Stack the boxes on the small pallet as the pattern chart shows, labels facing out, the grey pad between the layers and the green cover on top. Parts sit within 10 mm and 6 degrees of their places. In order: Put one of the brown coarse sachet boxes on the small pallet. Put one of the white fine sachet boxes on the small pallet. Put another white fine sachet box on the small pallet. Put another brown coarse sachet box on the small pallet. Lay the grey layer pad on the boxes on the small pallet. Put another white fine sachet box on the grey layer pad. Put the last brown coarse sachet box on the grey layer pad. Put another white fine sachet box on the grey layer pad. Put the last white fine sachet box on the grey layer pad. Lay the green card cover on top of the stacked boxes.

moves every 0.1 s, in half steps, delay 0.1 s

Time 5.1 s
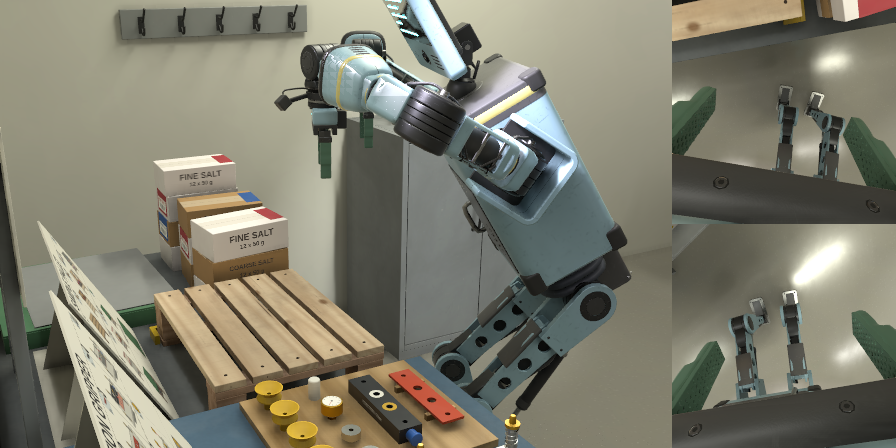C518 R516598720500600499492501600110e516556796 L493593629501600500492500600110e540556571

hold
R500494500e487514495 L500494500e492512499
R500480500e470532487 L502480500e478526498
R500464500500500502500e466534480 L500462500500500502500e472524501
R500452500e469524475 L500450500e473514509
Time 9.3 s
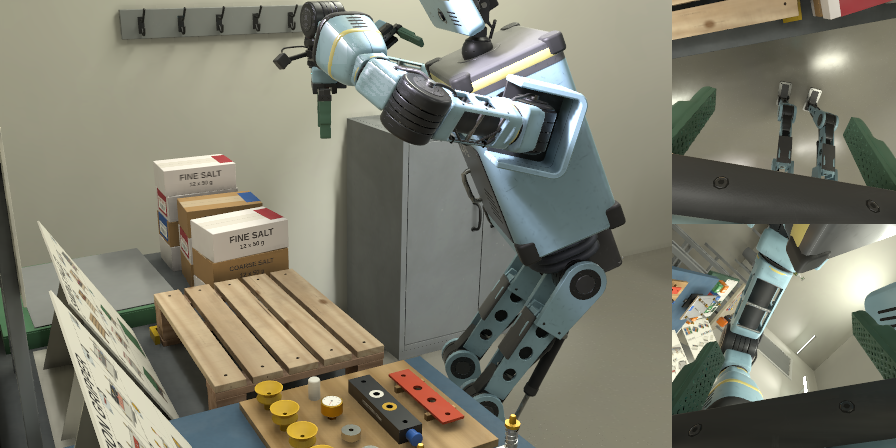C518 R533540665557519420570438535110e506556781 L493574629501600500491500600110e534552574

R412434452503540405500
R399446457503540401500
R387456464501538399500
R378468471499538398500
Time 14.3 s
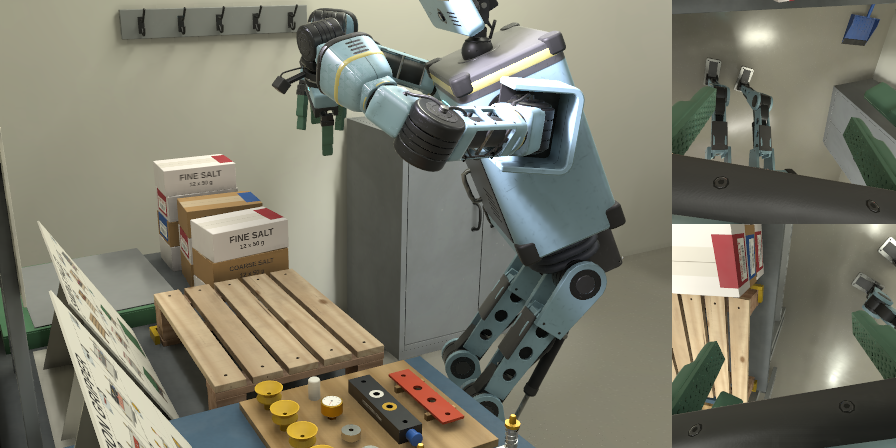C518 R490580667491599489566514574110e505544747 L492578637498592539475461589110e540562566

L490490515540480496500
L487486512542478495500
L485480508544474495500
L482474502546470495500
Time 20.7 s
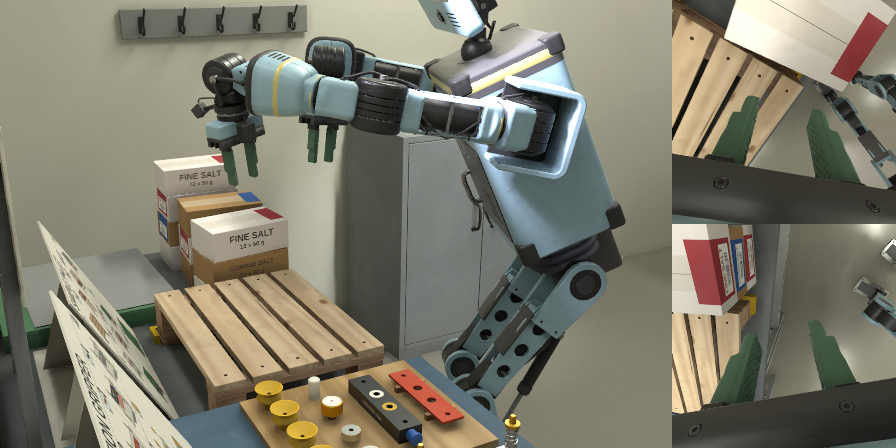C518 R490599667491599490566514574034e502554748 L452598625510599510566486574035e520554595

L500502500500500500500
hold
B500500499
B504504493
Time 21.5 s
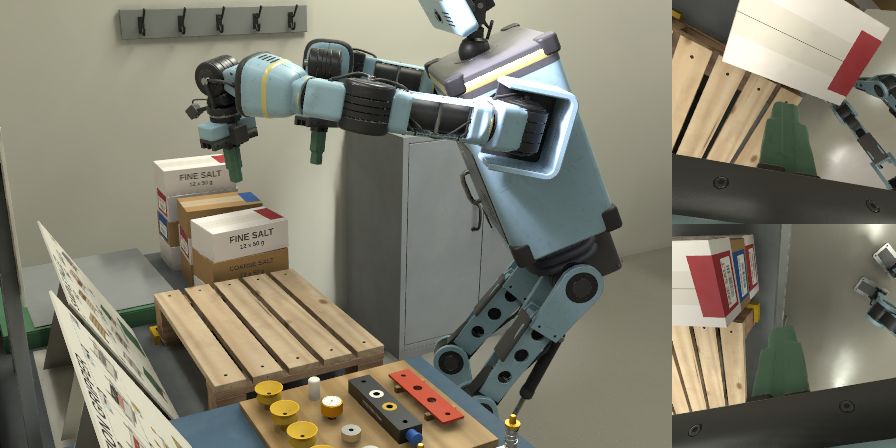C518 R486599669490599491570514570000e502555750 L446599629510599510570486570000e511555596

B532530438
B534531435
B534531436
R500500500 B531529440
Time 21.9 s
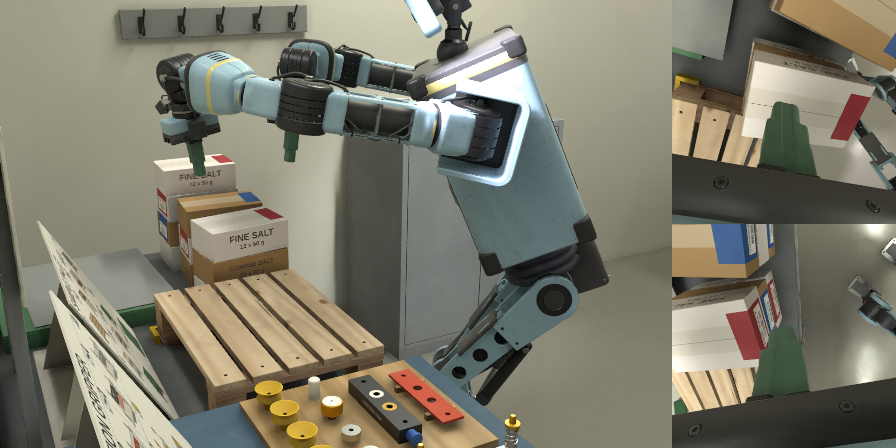C518 R470600677489599492582514556000e501555754 L423599645512599508582486556000e482555601

B527525447
B522521457
B516515469
B509508482
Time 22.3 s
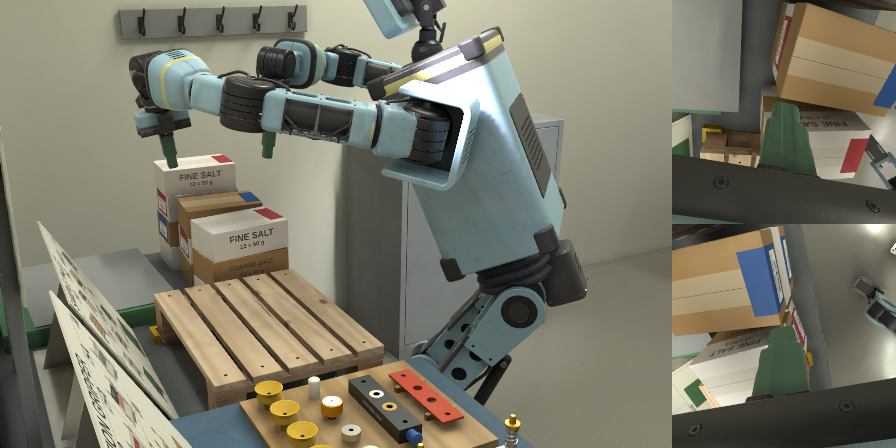C518 R457600687488599494590513542000e500555758 L406600663513599506590486542000e457555610

hold
hold
hold
hold
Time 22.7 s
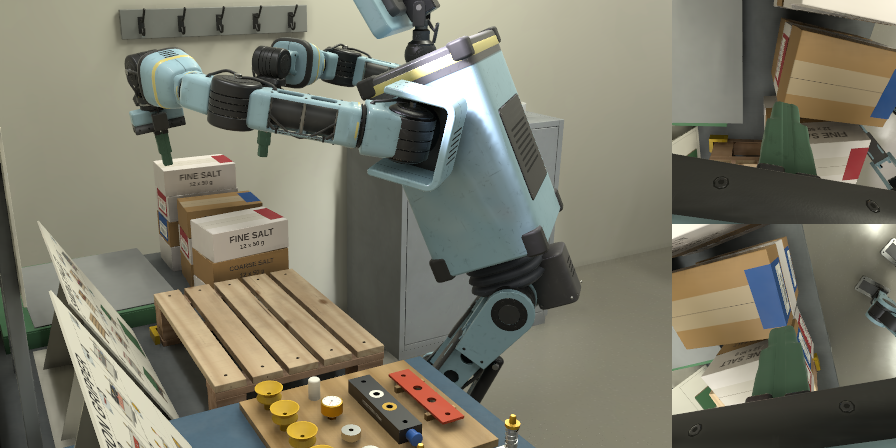C518 R455600690488599495591513539000e501555759 L403600668513599505591486539000e452555612

hold
hold
hold
hold
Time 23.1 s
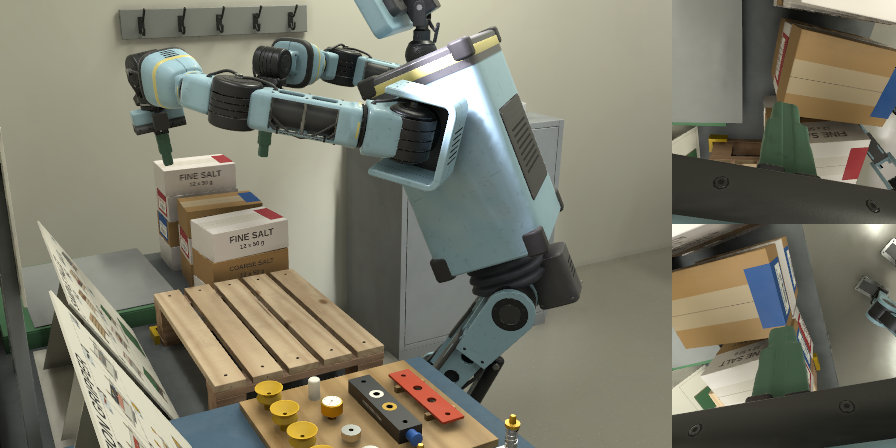C518 R455600690488599495591513539000e501555759 L403600667513599505591486539000e452555612

R500516502 L500516500
R500534504500498500500 L498534500500498500500
R501554506 L496554500
R501562506500498500500 L496564500500498500500
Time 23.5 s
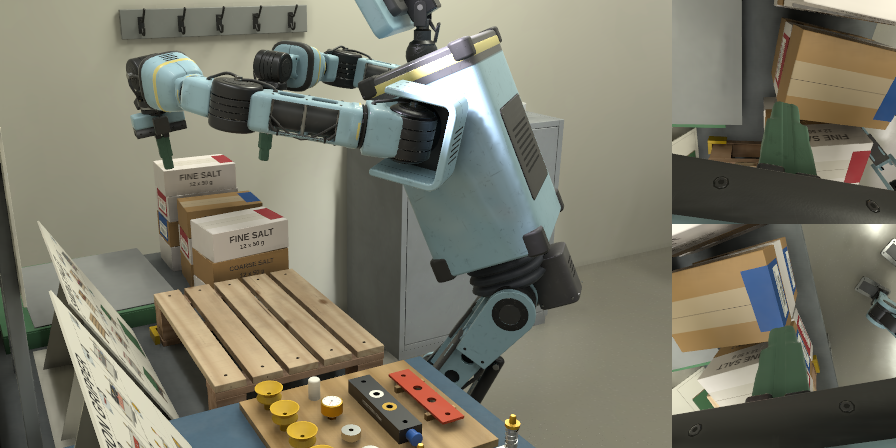C518 R455603690488599495591513540000e500557760 L403603667513599505591486540000e452557612

R501554506 L498556500
R500538504500498502500 L498538500500498500500
R502520502 L500518500
L500506500
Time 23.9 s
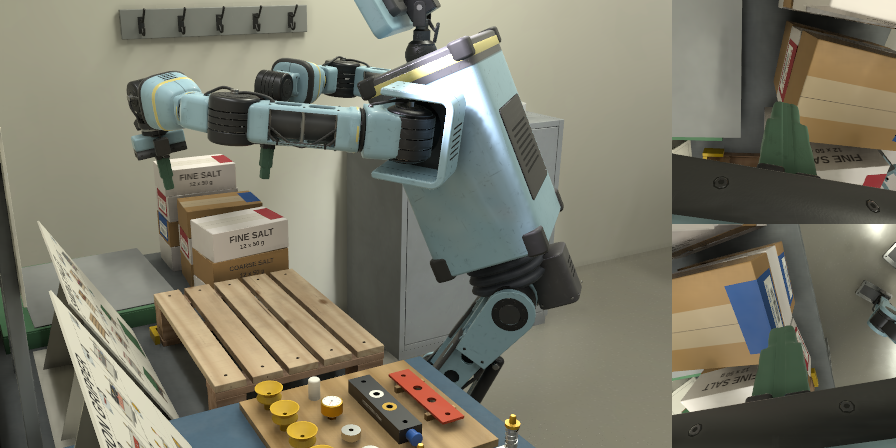C518 R456614691487599494590514541000e500563761 L403614667513599505590486541000e451563611

hold
hold
R496522498 L502522500
R494544497e498518496 L506546499e501516488
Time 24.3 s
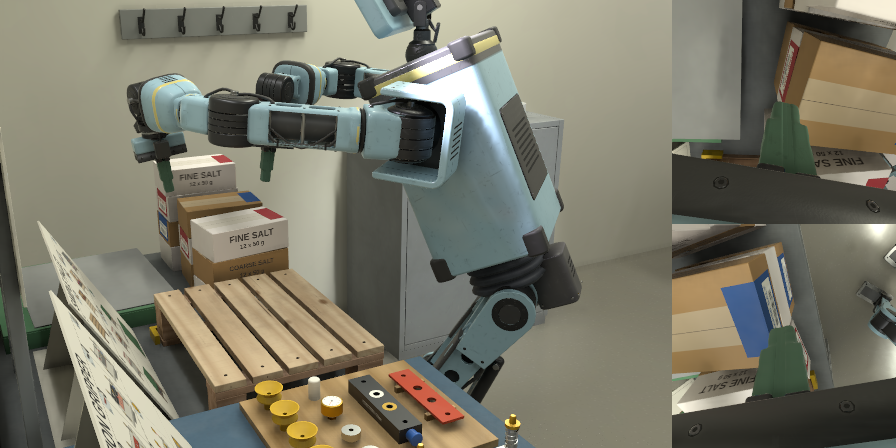C518 R456616691487599494590514541000e500564762 L403616667513599506590486541000e451563611

R492556497500500498500e497524494 L506558501502498500500e499520488
R487550495 L509550505502498502500
R483534492 L517532508
R481512490 L521512510
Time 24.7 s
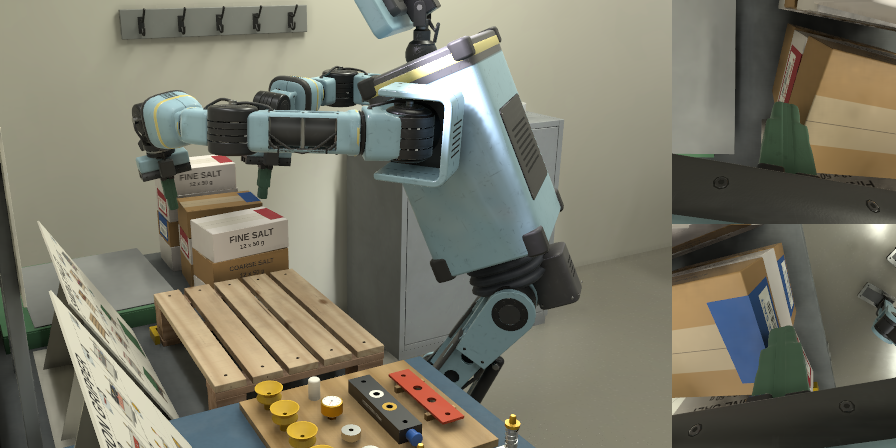C518 R453627690488599494590513541000e499570759 L405627668512599506590486542000e451568608

R481500490 L521500508
R479498490 L521500508
L519500512
hold
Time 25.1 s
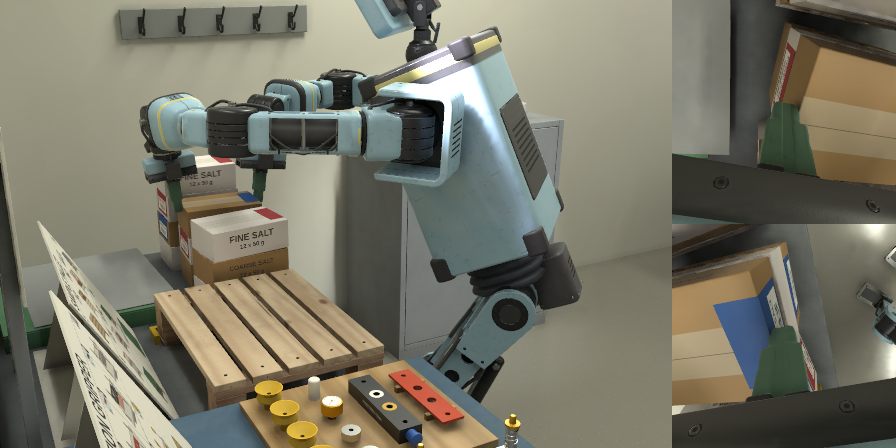C518 R451627689490599495590511542000e498570757 L407627668510599506590489543000e451568606

R485498494497500506500
hold
R485494494 L515496512
R485476494 L515478512
R485450496 L517452512
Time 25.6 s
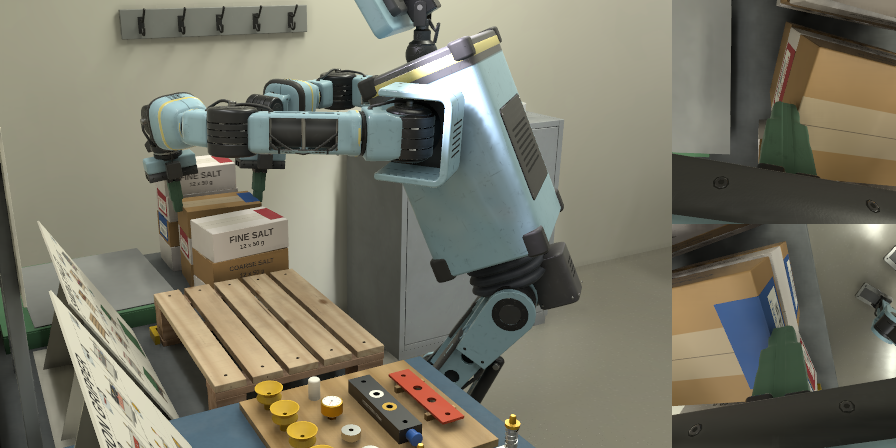C518 R451627689491599495590510542000e498570756 L407627668510599505590489543000e451568606

R487414495 L519418512
R489390495e504440498 L519396512
R487378493e505434493 L518384514
R489378493e507438491 L519382512503504494500
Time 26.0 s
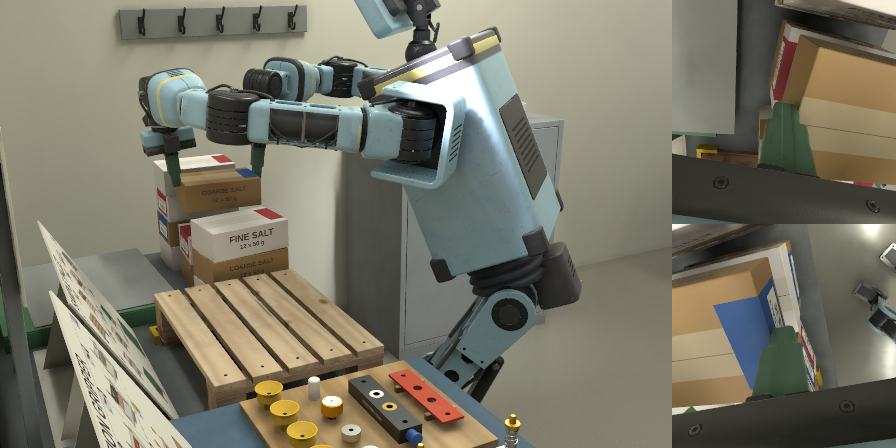C518 R451609689490599496590511542000e498562756 L407609668509599505590489543000e451561607

R498384486497506506500e509440487 L527386511503508494500
R513396476497512506500e508442483 L538398512503516494500
R541442457497524506500e506460485 L560444511503528494500e505472491
R560486443497534506500 L578486509503536494500
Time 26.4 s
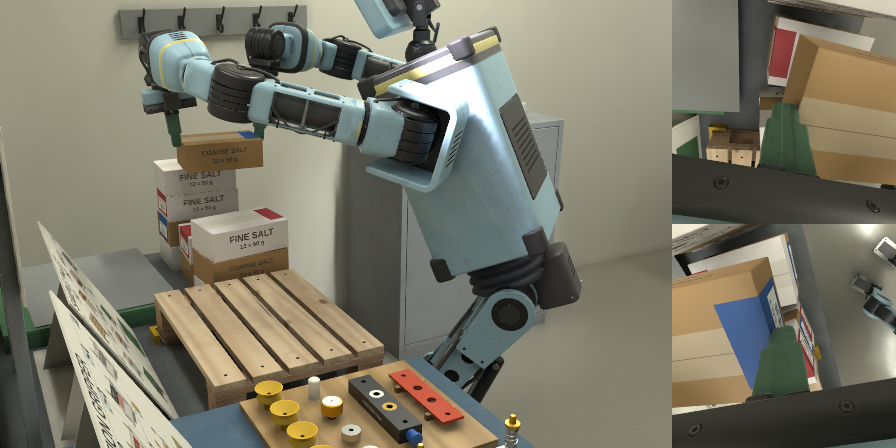C518 R457588685490600497594510533000e500548752 L412587668510599504593489534000e453549608

R552504446497530506500 L571504508501532494500
R532504462497522506500 L555506508501524492500
R508500483497514506500 L537502508501514492500
L525500507
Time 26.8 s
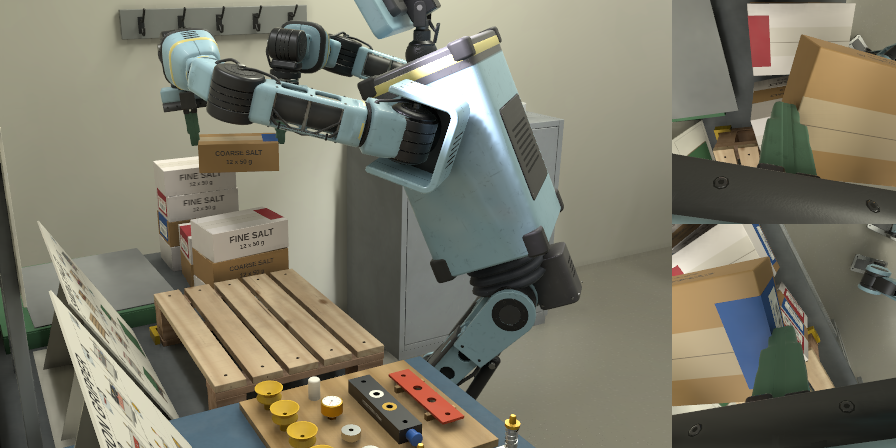C518 R467589677490599498598510518000e500547749 L420589668510599502598490519000e454549603

hold
hold
hold
B498503503
B493508507
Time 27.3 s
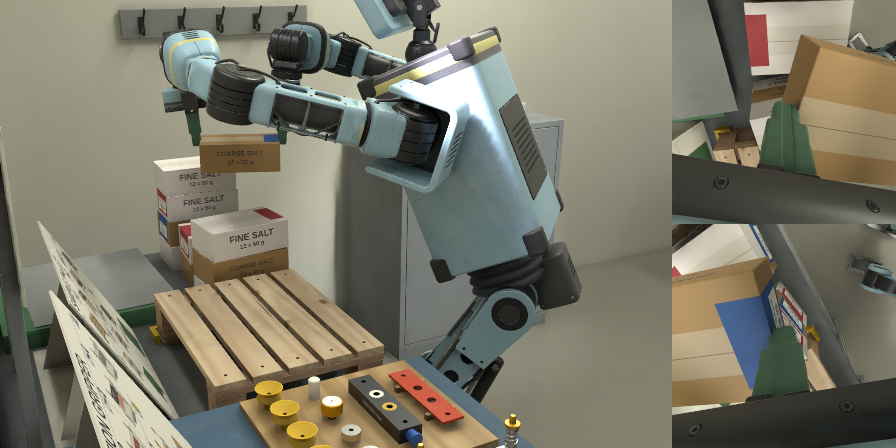C518 R468589677490600498598510518000e500547749 L420589668510599502598490518000e454550603

B489513512
B484518516
B480523520
B477527524
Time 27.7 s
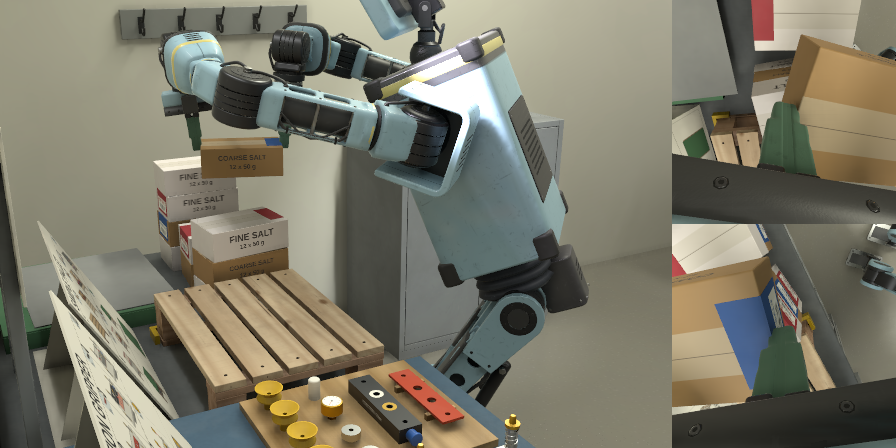C518 R470589665491600498597510521000e499547740 L423589655510599502597490522000e458550593

B474530527
B472533529
B470534531
B470535532
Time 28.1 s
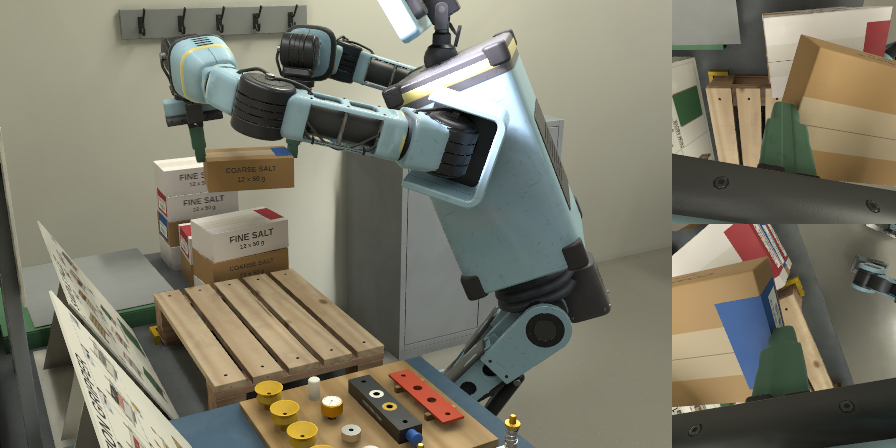C518 R477589640491600497595510530000e500547719 L431589626510599503595490530000e471550568

R486494498 B470535532
B470534531
B472532529
B474530527
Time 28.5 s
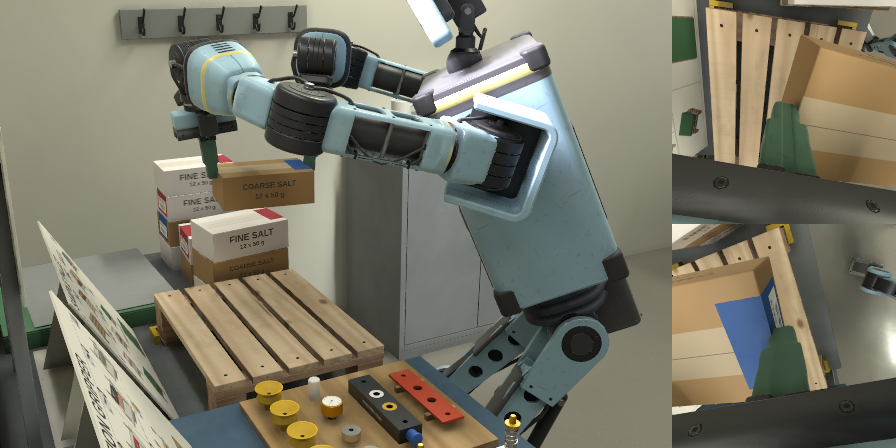C518 R488589612491600496592510539000e503547693 L443589594509599504591490539000e488550540

B477527524
B481522520
B485518516
B489513512
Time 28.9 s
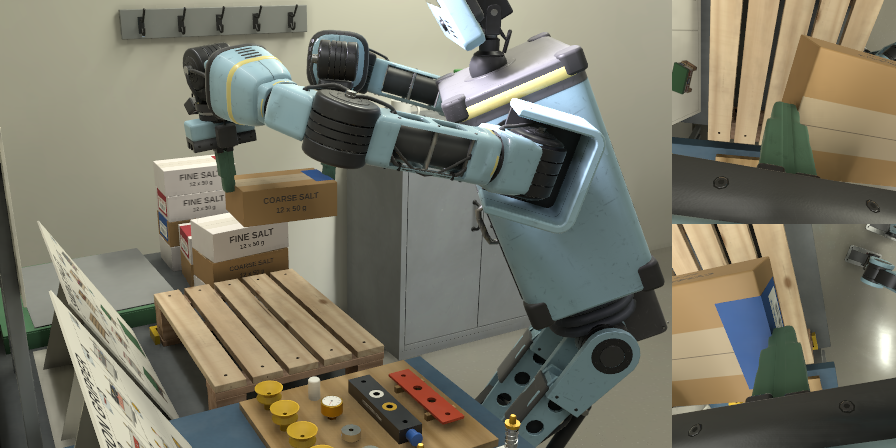C518 R498589591491600496589510545000e507547670 L455589570509599505588490546000e506550517

B494508507
hold
hold
hold
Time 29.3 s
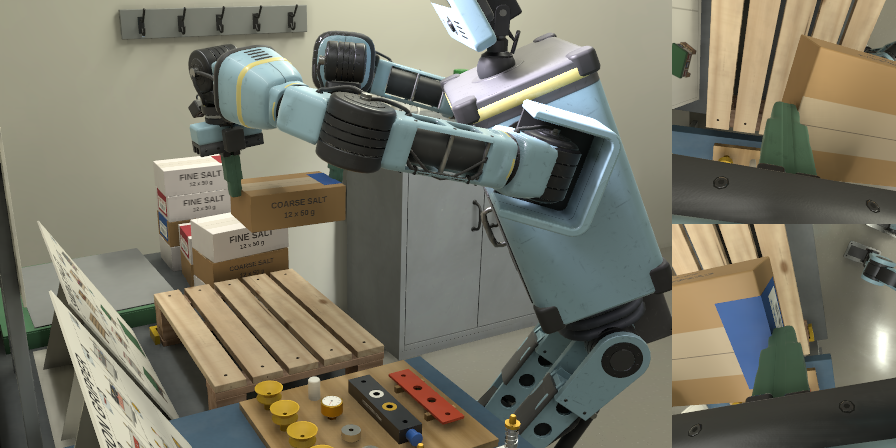C518 R500589588491600495588510546000e508547667 L457589566509599505588490547000e509550514

hold
hold
hold
hold
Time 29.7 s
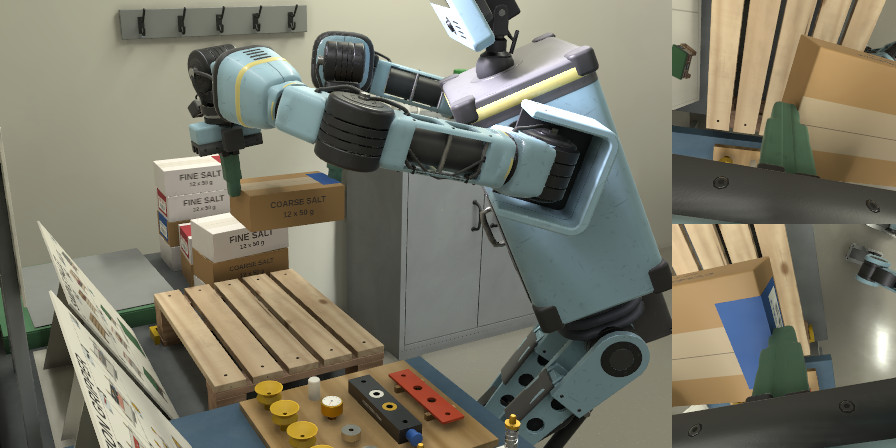C518 R500589588491600495588510546000e508547667 L457589566509599505588490547000e508550514

hold
hold
R486516498 L515518512
R486540498497500508500 L515542510505502493500
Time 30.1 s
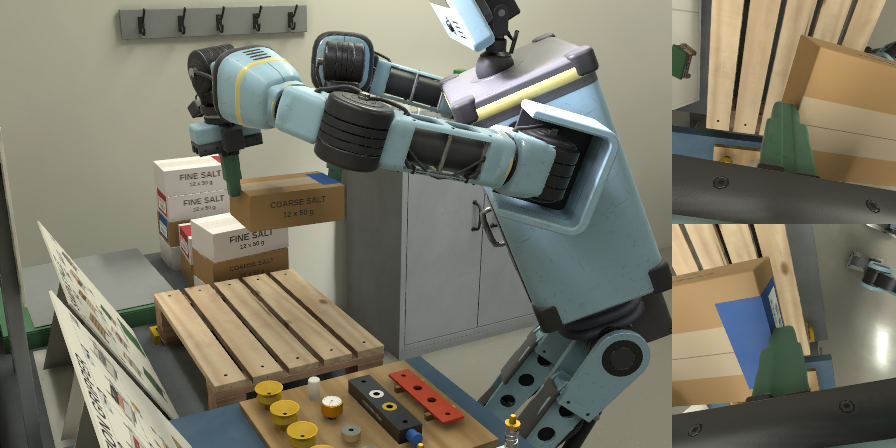C518 R499590589491600495588510546000e508547667 L457589567509599505588490547000e508550514

R484568500497498508500 L513572509505500493500
R484584500497498508500 L513588507503498494500
R486590500497498506500 L513594509503498494500e499542488
R488584499497498506500 L513590509503498494500e499538492
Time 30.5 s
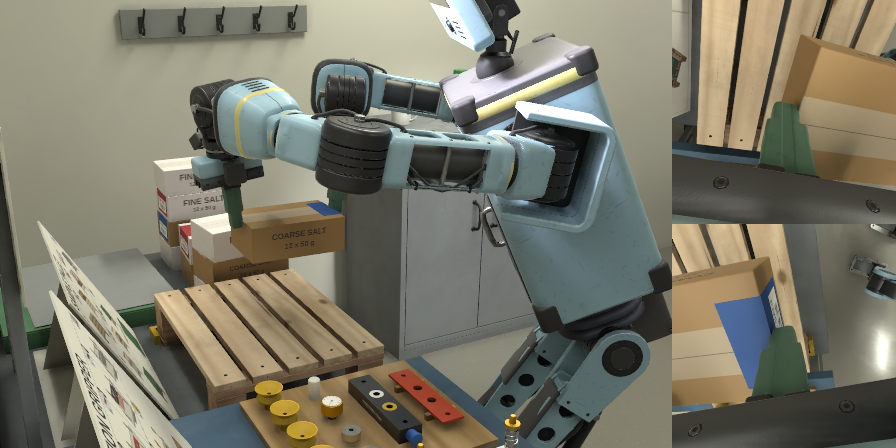C518 R499606589491599495587511548000e506554669 L457606566509599506587489548000e508557511

R488578499 L515582508e498538496
R488572497 L513576509e498536498
R488568497e498530498 L513572511
R487562495 L513568511
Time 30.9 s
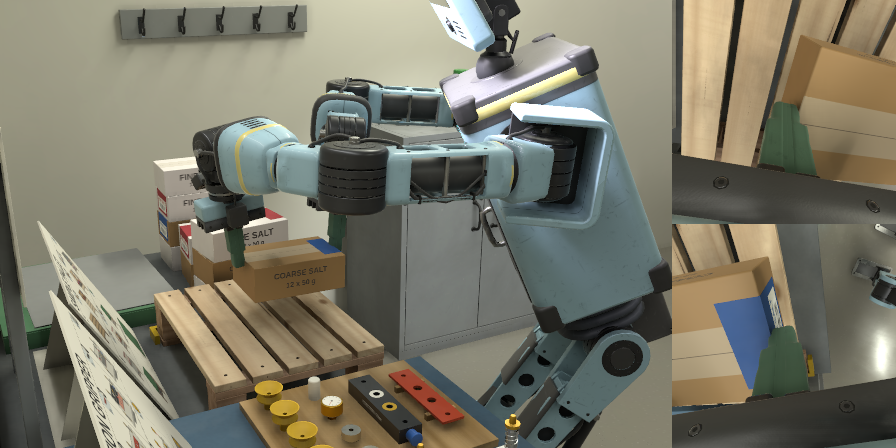C518 R500624590491599495586511549000e505564669 L457623566509599507586489549000e508565509

R487546495 L511552511
R487534495 L513540511
R487518495 L513524511
R488508497 L513514511
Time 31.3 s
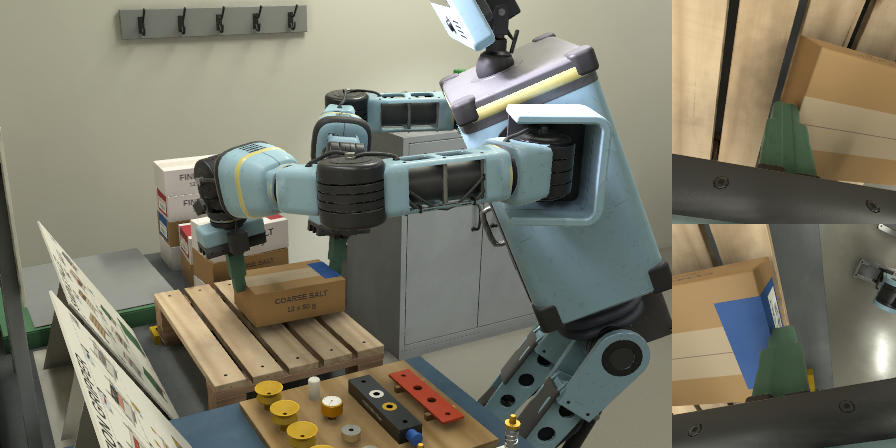C518 R500635590491599495586511549000e505570669 L457634566509599507586489549000e508570510

L513506511
R488498497
L513502511
hold
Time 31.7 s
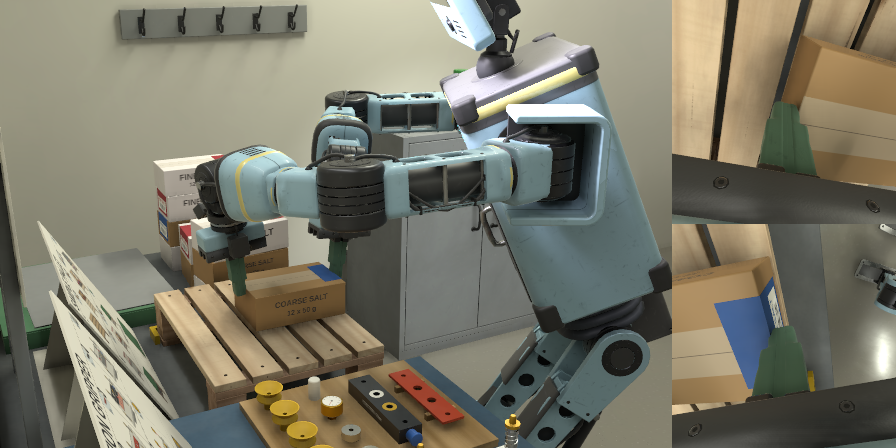C518 R500635590490599495586511549000e505571669 L457635566509599507586489549000e508571510

L511500509
R494498499 L507500505
R502496502 L500498500
R509492507 L492492497
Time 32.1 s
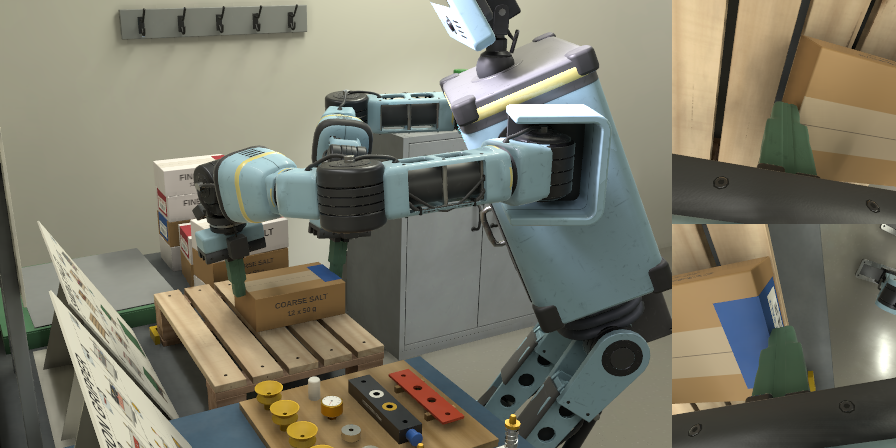C518 R500635590490599494586512549000e505571669 L457635566510599507586488549000e508572510

R513482509 L487480493
R513456507 L489456493
R506428503e501456506 L494430497
R502408502e503444506 L498408498
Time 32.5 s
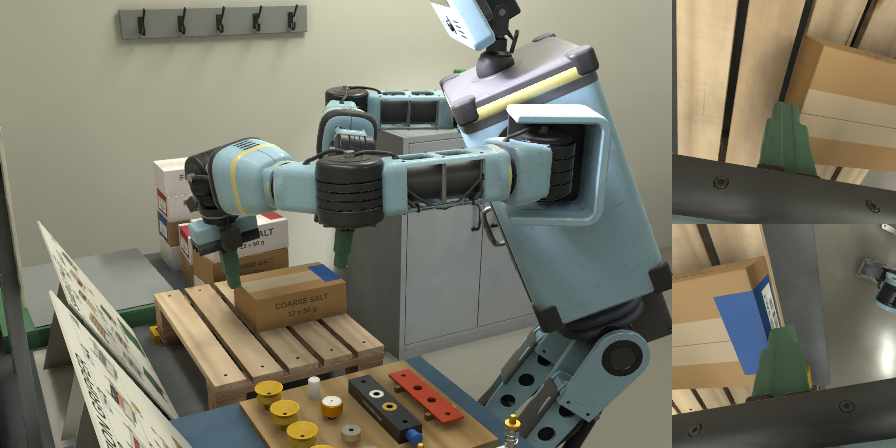C518 R502629591488599494586514549000e505569671 L455629565511599508586486548000e507570511

R502400504500498500500e505444508 L498400498
R491402513500494498500e506452517 L490402499500494498500
R473414525500488498500e507458525 L482414502498488498500
R445442544500480500500e505480546 L467442508498478500500
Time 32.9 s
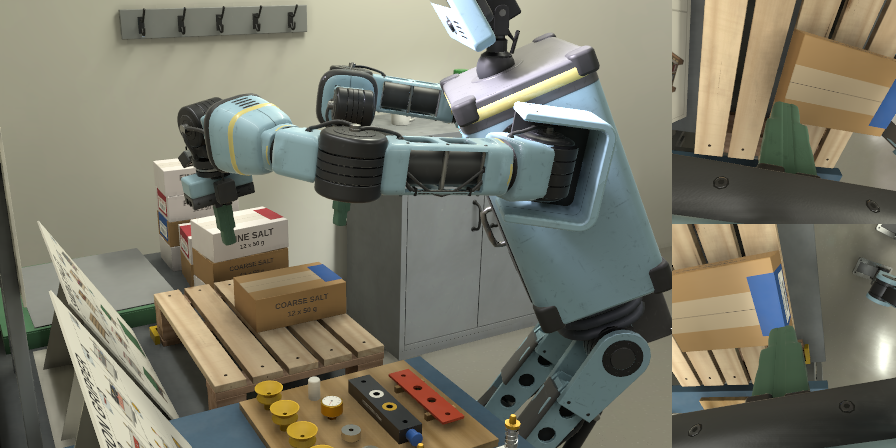C518 R501608593489599493585513551000e505557673 L453608564512599508585486551000e507561512

R422470559500472502500e504498558 L455468511500472500500
R414484562500468500500 L453484513500468500500
R420486557500470500500 L459486513500470500500
R440490543500478502500 L471488509500478500500
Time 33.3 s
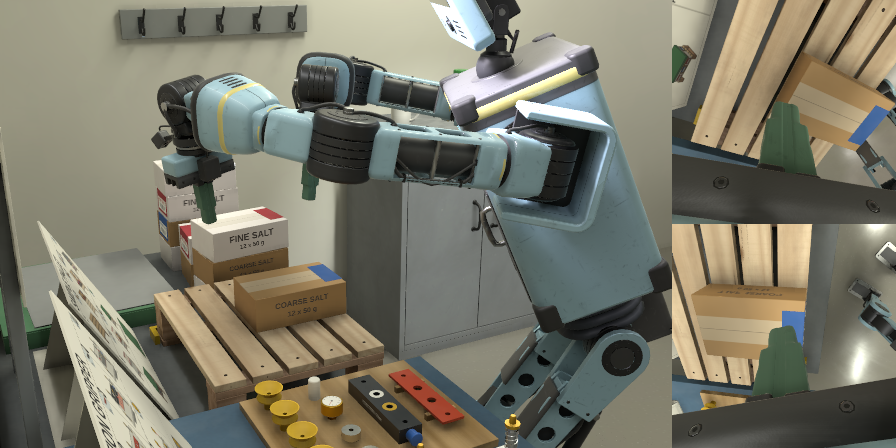C518 R485601605491599490572513568000e506555684 L444601567510599510572486568000e504556521

R463492526500486502500 L483492506500486500500
R481496512500492502500 L490496503
L496500498500498502500
R500500500500500500500
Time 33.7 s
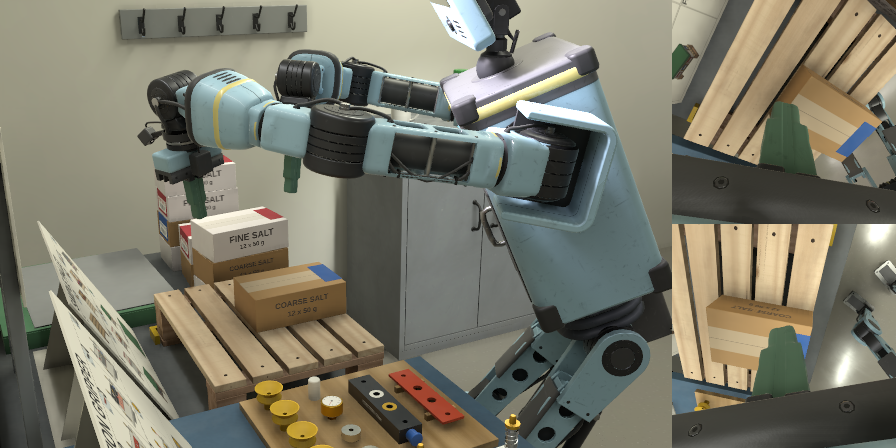C518 R478599610491599489565514575000e507556688 L440599568509599511566486574000e503556527

hold
R500500500 B501499499
B506496491
B515491477
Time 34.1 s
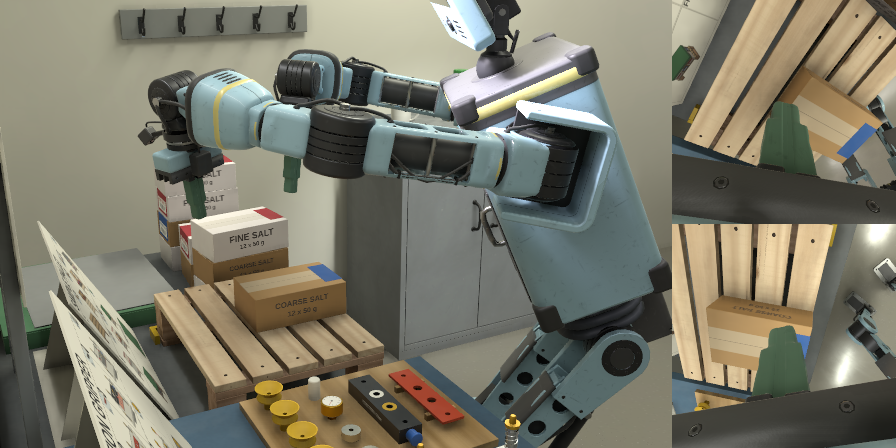C518 R477599611491599489566514574000e507556688 L440599568509599511566486574000e503556526

B526484461
B535477448
B542472438
B545470433
